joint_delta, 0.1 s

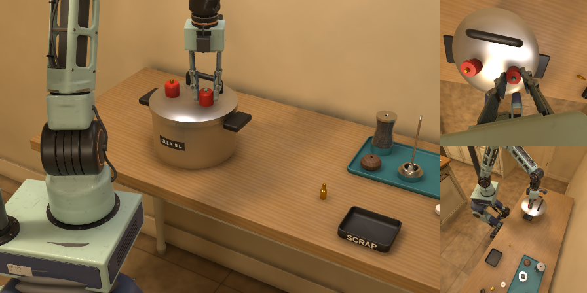R joints -13 20 -41 102 15 64 139, 460 -156 196, 0 0 -100, 14 -99 0, 37. Torso joints 301. Camera -884 -498 919, 82 19 -54, 22 -98 -1

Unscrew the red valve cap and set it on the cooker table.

R544489556500474495236463
